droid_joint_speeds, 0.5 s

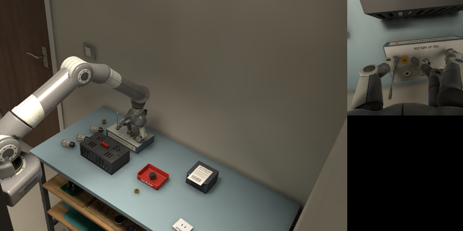R joints 20 57 -4 74 -7 58 -111, 688 -235 77, 2 6 -100, 38 92 6, 28, tips 0 -27 175, 30 107 171, 0 25 178, -30 108 170. Torso joints 873. Base. Camera -629 -861 1272, 77 25 -58, 37 -93 9

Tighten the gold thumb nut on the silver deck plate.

[0.11, 0.03, 0.18, -0.07, -0.23, 0.09, -0.70, 0.80, 0.000, -0.001, 0.002, 0.000, 0.014, -0.011, 0.000, 0.000, 0.000, 0.000, 0.009, -0.006, 0.000, 0.000, 0.000, 0.000]
